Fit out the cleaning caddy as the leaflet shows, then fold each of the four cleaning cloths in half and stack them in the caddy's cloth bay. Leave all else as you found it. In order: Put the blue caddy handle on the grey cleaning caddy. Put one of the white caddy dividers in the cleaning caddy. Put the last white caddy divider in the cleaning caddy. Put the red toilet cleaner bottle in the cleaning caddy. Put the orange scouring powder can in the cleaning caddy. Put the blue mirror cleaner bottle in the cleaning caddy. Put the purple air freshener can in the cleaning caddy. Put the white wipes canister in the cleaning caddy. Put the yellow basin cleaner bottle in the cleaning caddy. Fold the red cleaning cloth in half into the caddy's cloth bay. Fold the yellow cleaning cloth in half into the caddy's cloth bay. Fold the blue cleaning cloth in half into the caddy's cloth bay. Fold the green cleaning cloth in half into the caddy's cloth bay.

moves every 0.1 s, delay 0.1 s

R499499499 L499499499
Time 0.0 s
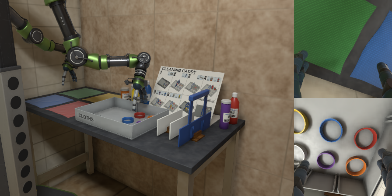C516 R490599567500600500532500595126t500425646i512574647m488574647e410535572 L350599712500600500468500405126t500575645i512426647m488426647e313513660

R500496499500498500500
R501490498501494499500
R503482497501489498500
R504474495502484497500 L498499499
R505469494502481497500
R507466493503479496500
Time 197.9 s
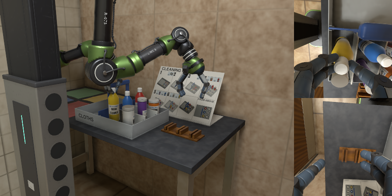C516 R548567498500600500412500548066t500458645i512541646m488541646e459538472 L459575546500600500562500578015t500516645i512484646m488484646e365538550

hold
hold
hold
hold
hold
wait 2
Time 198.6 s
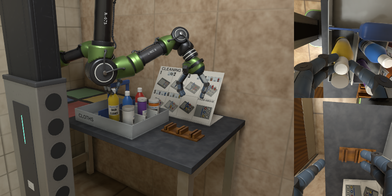C516 R548567498500600500412500548066t500458645i512541646m488541646e459538472 L459576545500600500562500578015t500516645i512484646m488484646e365538550

L499500499
L499502498
L499504498
L499505498
L499505499
L499506499
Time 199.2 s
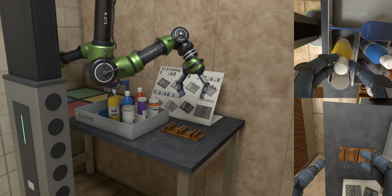C516 R548567498500600500412500548066t500458645i512541646m488541646e459539472 L459578545500600500562500578015t500516645i512484646m488484646e365537550

L499506499
L499506499
L499506500
L499506500
L499506500
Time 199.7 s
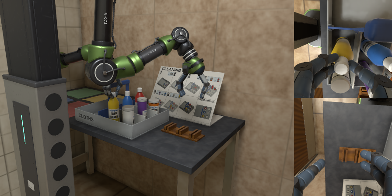C516 R548567498500600500412500548066t500458645i512541646m488541646e459538472 L459580545500600500562500578015t500516645i512484646m488484646e365537550

L499506499
L499506499
L499506499
L499506500
L499506500
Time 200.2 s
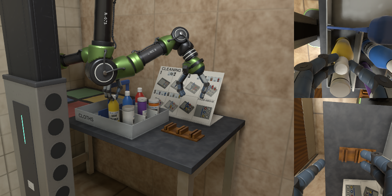C516 R548567498500600500412500548066t500458645i512541646m488541646e459539472 L459583545500600500562500578015t500516645i512484646m488484646e364537550

L499506500
L499498499
L498498499
hold
hold
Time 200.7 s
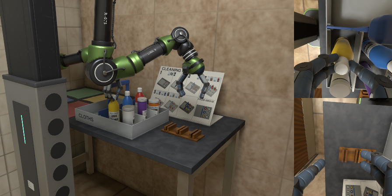C516 R548567498500600500412500548066t500458645i512541646m488541646e459539472 L459584545500600500562500578015t500516645i512484646m488485646e364537550

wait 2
L499500500t500482493i500517493m500518492
Lt500493498i500507498m500507498
Lt500501500i500499500m500499500
Lt500502500i500498500m500498500
Lt500503500i500497500m500497500
Lt500503500i500496500m500496500
Lt500512500i500488500m500487500
hold
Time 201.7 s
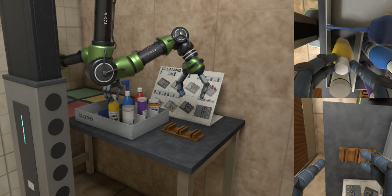C516 R548567498500600500412500548066t500458645i512541646m488541646e459538472 L459584545500600500562500578023t500521645i512480646m488481646e364537550

hold
L499499499
hold
hold
hold
R499499502501502499500t500508500i500492500m500492500 L499489500500499500500t500499500i500501500m500501500
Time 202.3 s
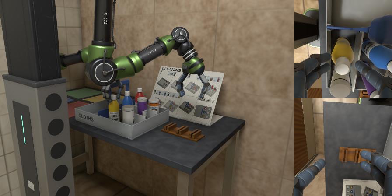C516 R548567498500600500412500548066t500458645i512541646m488541646e459538472 L459584545500600500562500578044t500531645i512470646m488470646e364537550

R498499505503505499500t500512500i500488500m500488500 L498476501500498500500t500493499i500505500m500505500
R497499509505508498500t500505501i500497501m500497501 L498458502500496500500t500497500i500501500m500502500
R496500511507511498500t500507499i500494499m500494499 L497446504500494500500t500491498i500506499m500507499
R496500513508513497500t500502500i500497500m500497500 L496443508500491500500t500502501i500499501m500499501
R496500514508514497500t500507499i500494499m500494499 L493449514501489499500
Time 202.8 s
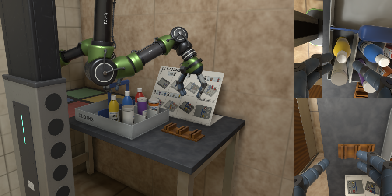C516 R547567502502600506417499556048t500467645i512533646m488533646e458538472 L459570546501600500559500581034t500525644i512474646m488474646e366538550

R496499514508514497500t500517496i500487498m500487498 L489464524502485498500m500497501
R495499515509513497500t500502500i500498500m500498500 L485478533502481497500i500499500m500499500
R495499515509513497500t500510498i500492499m500492499 L482490540503478497500t500501500
R495500515509513498500t500492502i500505501m500505501 L480496544503477496500
R495500514508514498500t500494502i500504501m500504501 L479499546504476496500
